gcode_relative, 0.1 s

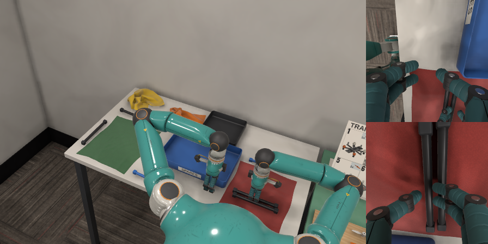R 416 -18 35, 12 0 -99, -99 1 -12, 16, tips 0 -17 145, 12 16 146, -12 16 146. L 332 146 95, 1 0 -100, 100 -3 1, 26, tips 0 22 146, 12 -21 147, -12 -21 146. Base. Camera -567 -84 1163, 71 29 -64, 42 -91 5

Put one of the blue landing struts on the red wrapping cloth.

T1 G91 G1 X0.0 Y0.0 Z5.0 A0.0 B0.0 C0.0 S24.0
T1 M100 (thumb) 0.0 -2.4 0.0
T1 M100 (index) 0.0 2.4 0.0
T1 M100 (middle) 0.0 2.4 0.0
T2 G91 G1 X0.0 Y0.0 Z0.0 A0.0 B0.0 C0.0 S25.9
